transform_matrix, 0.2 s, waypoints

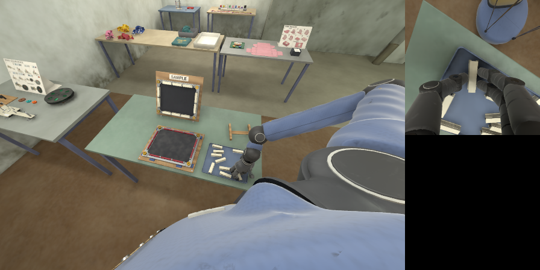R 334 -382 27, 1 3 -100, 17 99 3, 18, tips 0 -20 177, 15 20 178, -15 20 178. Base. Camera 122 -38 872, 56 -23 -80, -39 -92 0
matrix: -0.986 0.169 0.014 0.334 0.169 0.985 0.028 -0.382 -0.009 0.030 -1.000 0.027; gripper: 0.018; thumb: 0.000 -0.020 0.177; index: 0.015 0.020 0.178; middle: -0.015 0.020 0.178
base: 0.000 0.000 0.000

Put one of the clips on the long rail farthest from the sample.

matrix: -0.988 0.157 0.016 0.334 0.157 0.987 0.032 -0.382 -0.011 0.034 -0.999 0.026; gripper: 0.000; thumb: 0.000 -0.016 0.177; index: 0.015 0.016 0.178; middle: -0.015 0.017 0.178
base: 0.000 0.000 0.001
